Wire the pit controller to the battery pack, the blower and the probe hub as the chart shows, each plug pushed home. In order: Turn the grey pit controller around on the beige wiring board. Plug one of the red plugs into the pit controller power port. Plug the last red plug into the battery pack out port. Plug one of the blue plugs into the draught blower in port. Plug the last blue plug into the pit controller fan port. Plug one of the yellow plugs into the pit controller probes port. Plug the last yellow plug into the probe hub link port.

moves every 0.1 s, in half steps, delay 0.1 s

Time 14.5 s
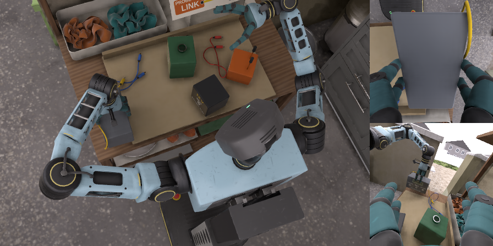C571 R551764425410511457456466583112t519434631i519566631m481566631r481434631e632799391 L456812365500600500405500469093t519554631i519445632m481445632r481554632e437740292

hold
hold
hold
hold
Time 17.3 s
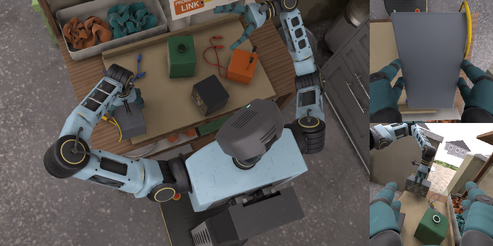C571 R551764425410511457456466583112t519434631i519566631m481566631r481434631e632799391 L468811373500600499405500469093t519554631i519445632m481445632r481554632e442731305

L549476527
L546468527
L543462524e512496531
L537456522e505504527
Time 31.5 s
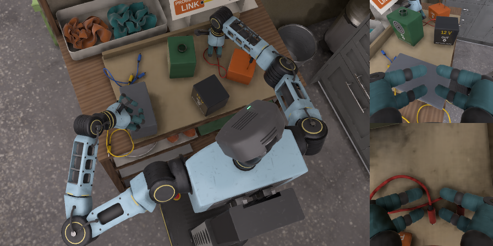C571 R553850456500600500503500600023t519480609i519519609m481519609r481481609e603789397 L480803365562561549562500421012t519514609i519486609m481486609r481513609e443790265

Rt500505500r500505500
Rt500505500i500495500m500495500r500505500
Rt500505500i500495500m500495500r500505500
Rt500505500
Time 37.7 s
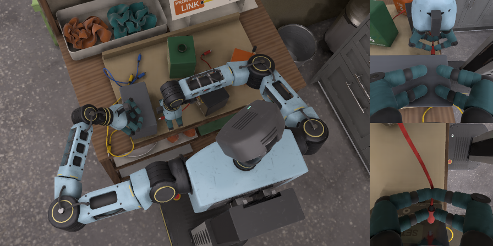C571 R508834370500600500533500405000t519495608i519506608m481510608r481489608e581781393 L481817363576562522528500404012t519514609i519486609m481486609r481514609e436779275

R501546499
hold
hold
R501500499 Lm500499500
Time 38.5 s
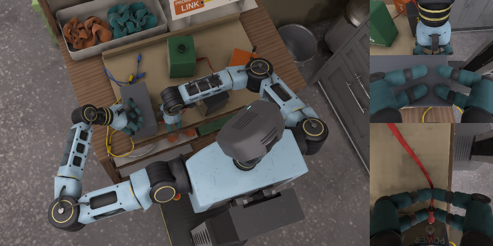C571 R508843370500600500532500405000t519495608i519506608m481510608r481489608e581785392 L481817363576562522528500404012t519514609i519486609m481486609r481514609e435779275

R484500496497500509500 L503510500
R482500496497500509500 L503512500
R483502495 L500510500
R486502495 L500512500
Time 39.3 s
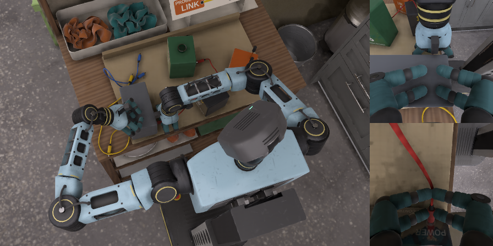C571 R504843369494600499532501405000t519495608i519506608m481510608r481489608e580786391 L481818363575562522528500404012t519514609i519486609m481486608r481515608e435778275

Lm500500502
hold
hold
R501500499t500507495i500490492m500490493r500510493 Lr500500504
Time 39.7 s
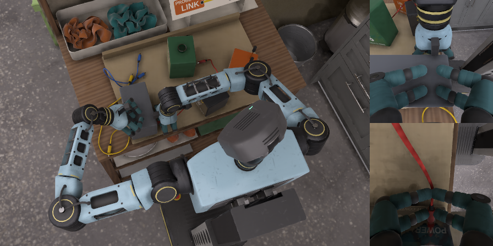C571 R503843369494600498532500405000t519495608i519506608m481510608r481489608e579786390 L481818363575562522528500404012t519514609i519486609m481486608r481515608e435778275

R507500501t500506496i500491493m500492494r500508494 Lm500500503
R507500501t500505496i500492494m500493495r500507495
Rt500505497i500493495m500494496r500507496
Rt500504497r500506496 Lr500499503
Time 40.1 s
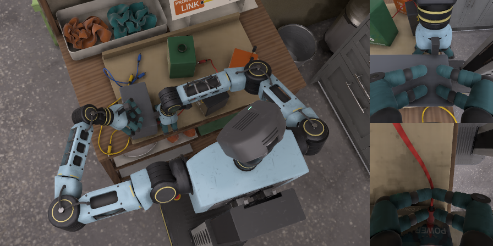C571 R503843369494600498532501405000t519495608i519506608m481510608r481489608e579786391 L481818363575562522528500404012t519514609i519486609m481486609r481515609e435778275

Ri500494496 L501514499
Rm500495497
Rt500504498r500505497
R503500500t500499499i500499498m500499498r500502498
R501500499t500491500i500508500m500505500r500496500 Lm500500501
Rt500487500i500514501m500510501r500491501 L501510499r500499502
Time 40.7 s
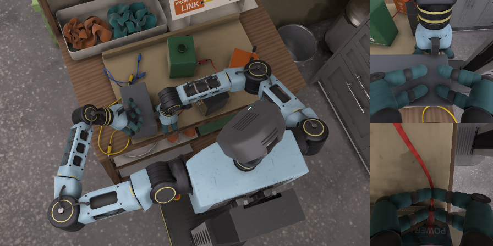C571 R503843369494600499532500405000t519494609i519507609m481511608r481488609e579786391 L481818363575562522528500404012t519514609i519486609m481486610r481514610e435778275

R501500499t500486501i500514501m500510501r500491501 L501506499
L503500500
Rt500496500r500497500 L503498500
Ri500501500m500501500 L503496500
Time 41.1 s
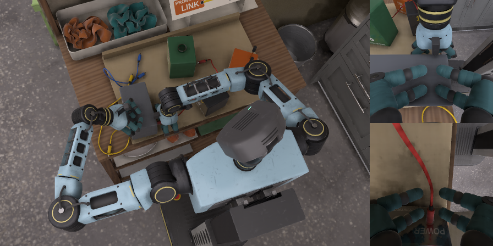C571 R503843368494600498532500405024t519480609i519520610m481520609r481480609e579786391 L481818363575562522528500404012t519514609i519486609m481486610r481514610e435778275

Lm500500499
L506498500r500499500
Lr500499499
hold
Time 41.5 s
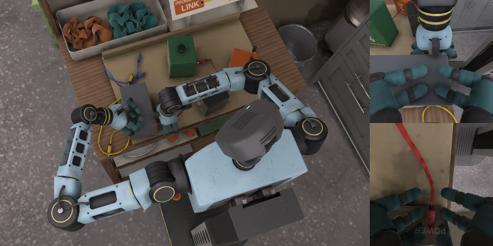C571 R503843368494600498533500405026t519479609i519521610m481521609r481479609e580786391 L481817363576562522528500404012t519514609i519486609m481486610r481514611e435779275

R504498498 L503496497r500500498
R506482500 L503484497
R510460501 L503470497r500501499
R511432503 L503454497
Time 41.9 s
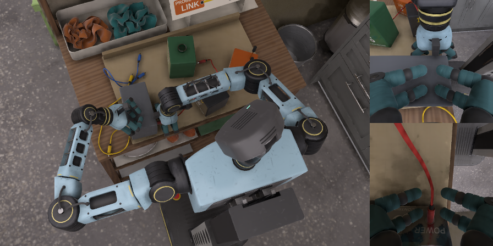C571 R503843368494600498533500405026t519479609i519521610m481521609r481479609e580785391 L481817363576561522528500404012t519514609i519486609m481486609r481513610e436779275

R511412500e502454513 L503444497
R507396498e496446510 L504436498
R504388498e492446506 L504434498
R501384499 L503442497
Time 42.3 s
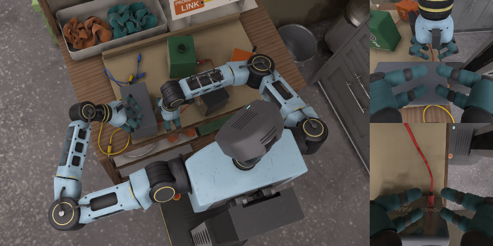C571 R505827369494600499532501405026t519479609i519521610m481521609r481479609e580776394 L481806363576561522528500404012t519514609i519486609m481486609r481514609e436779275

R501386499 L503454497
R503402497 L503472497
R503424497
R503454497
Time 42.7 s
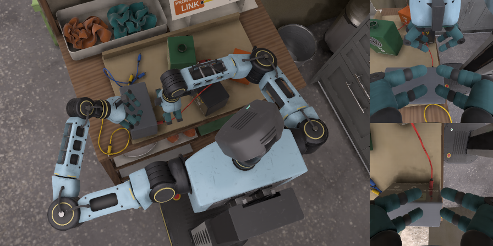C571 R505808369494600499532501405026t519479609i519521610m481521609r481479609e579769393 L481799363576561522528500404012t519514609i519486609m481486609r481514609e435778276

L503498500
R503494500
hold
hold
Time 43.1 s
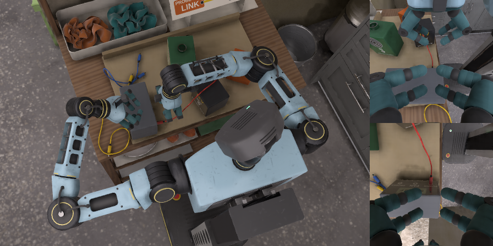C571 R505804369494600498532500405026t519479609i519521610m481521609r481479609e578768393 L481799363576561522528500404012t519514609i519486609m481486609r481514609e435778276

hold
hold
B500497495
B499490481
B498480463
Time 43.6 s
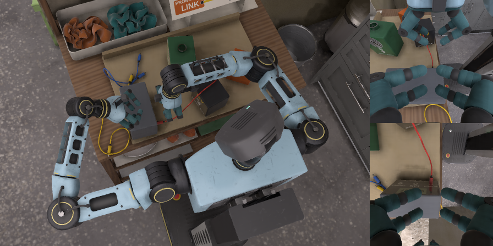C571 R505804369495600499532500405026t519479609i519521610m481521609r481479609e579768393 L481799364576561522527500404012t519514609i519486609m481486609r481514609e435778276

B497474452
B498474452
B498480462
B499489480
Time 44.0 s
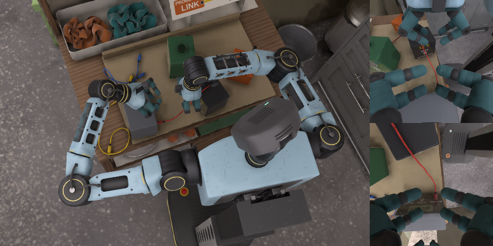C571 R524804378494600499520500402026t519479609i519521610m481521609r481479609e600768392 L500799375578562512515500401012t519514609i519486609m481486609r481514609e443778294

hold
hold
hold
hold
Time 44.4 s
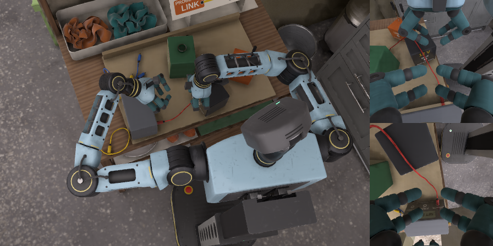C571 R528804379494600499517500401026t519479609i519521610m481521609r481479609e605768391 L504799377579561510512500401012t519514609i519486609m481486609r481514609e445778298

hold
hold
hold
hold
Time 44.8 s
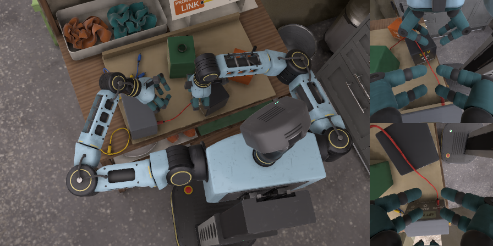C571 R529804379494600499517500401026t519479609i519521610m481521609r481479609e605768391 L505799377578561509512500401012t519514609i519486609m481486609r481514609e445778298

hold
hold
hold
R531498512499500512500t500505500i500494500m500495500r500505500 Lt500506500i500494501m500494500r500506500
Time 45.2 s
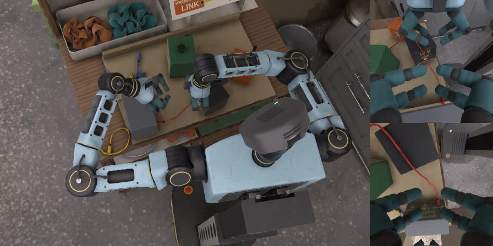C571 R529804379494600499517500401026t519479609i519521610m481521609r481479609e605768391 L504799377579561510512500401012t519514609i519486609m481486609r481514609e445778298

R553498522496500519500
R553498522496500519500t500505500m500495500r500505500 Li500495500e502514504
R534498514t500501500i500499499m500499500r500501500 Le505532506
Rt500504497i500493495m500493496r500507496 Le509548508
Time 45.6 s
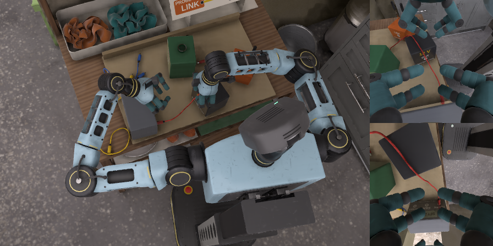C571 R534804382486599498517501401016t519484609i519516610m481517609r481483609e615771394 L504799377579561510512500401022t519520609i519481610m481481609r481519610e445779298

Rt500501500i500499500m500499500r500501500 Le513558513
Rt500504497i500493496m500493496r500507496 Le516566519
Rt500507496i500490494m500490494r500510494 Le524574526
R525498510499500509500t500500501i500501501m500501501r500499501 L514500512499500504500e517552536
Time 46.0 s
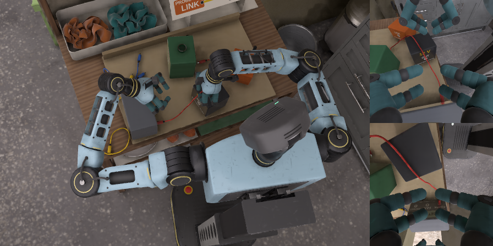C571 R535804382485599498517500401010t519486608i519513608m481513608r481487608e617771394 L504799377579561510512500401023t519520609i519481609m481480609r481520610e447788300

R565496530495500525500 L531504536495498514500e496498555
R599496546493502539500 L546510561492494526500e488470584
R618498554491502545500 L558512578489492534500e500484614
R620498555493502546500i500502501m500501501r500499501 L564514590490490536500e528512643
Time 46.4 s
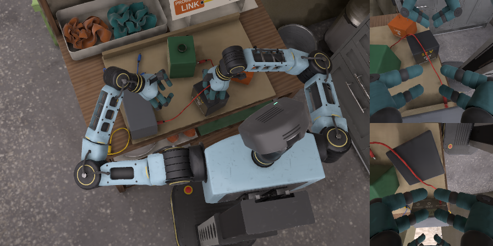C571 R543804386473596496517500401009t519487609i519512608m481513608r481487608e630776395 L508800382574566508513498401023t519520609i519481609m481480609r481520610e448792309

R620498555493500546500 L569514598490490539500
R617498556493500546500 L573516606491488545500
R603498548493500539500 L580516610492488548500
R582498537494500530500 L584516611490488549500
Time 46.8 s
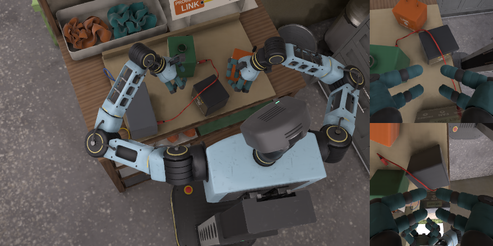C571 R563803396448585492516500401011t519486609i519514609m481514609r481486609e661784385 L518804399557582506518494402023t519520609i519481609m481480609r481520610e455794335

R549498521498500518500 L584518611492488548500e602446641
L581520611493486549500e608424625
L578520612496486548500e620416609
R499500497 L574522611497486547500e640420593
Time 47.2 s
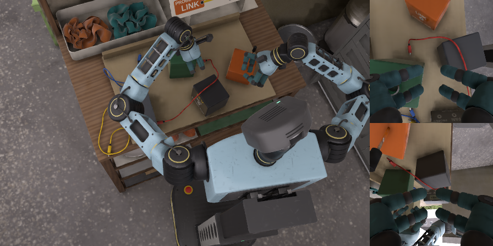C571 R573802402436577490516501401011t519486609i519514609m481514609r481486609e673786376 L532807418532595502526493404023t519520609i519481609m481480609r481520610e473786361

L568534600498486542500e649438573
L559548584500488536500e644462548
L542566555500492524500e612488528
L523578530501496516500
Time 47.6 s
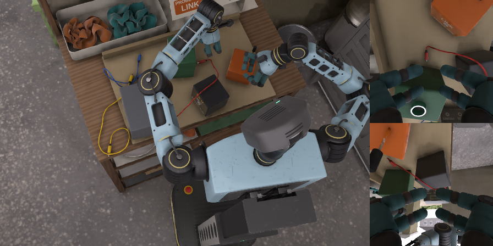C571 R573803402437577490516500401011t519486609i519514609m481514609r481486609e673786376 L543813436507600499534497406023t519520609i519481609m481480609r481520610e497775375

L508586510
L499588502
L499584497
L499572497
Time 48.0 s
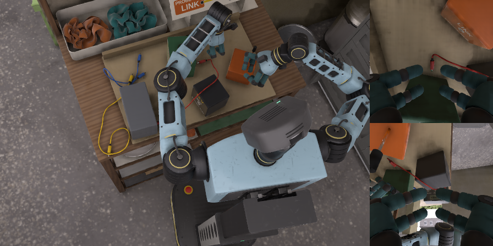C571 R573803402437577490516500401011t519486609i519514609m481514609r481486609e673786376 L546827441499600499536499407023t519520609i519481609m481480609r481520610e506777376

L501546496
hold
L498506496
hold
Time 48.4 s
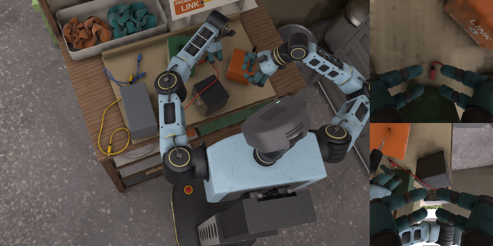C571 R573803402437577490516500401011t519486609i519514609m481514609r481486609e673786376 L546836441499600499536500407023t519520609i519481609m481480609r481520610e506782375

hold
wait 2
R497500498 L497498498
R494500498 L495498497
hold
